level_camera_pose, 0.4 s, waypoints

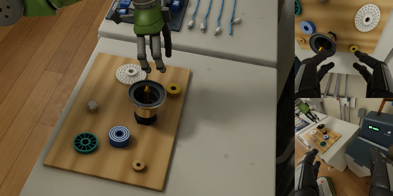R -231 539 298, 67 61 41, 45 10 -89, 126, tips 18 -74 147, 18 74 147, -18 74 147, -18 -74 147. L 58 662 787, 23 96 -15, 24 10 97, 51, tips 18 34 146, 18 -33 147, -18 -33 146, -18 33 146. Base. Camera 807, 3 71 70, 100 -5 0
R442635325567561541545510411126t500500500i500500500m500500500r500500500 L514665447523596485524510597051t500500500i500500500m500500500r500500500 B500500500

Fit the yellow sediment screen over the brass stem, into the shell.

R442635324 L523665451533592480445536576051
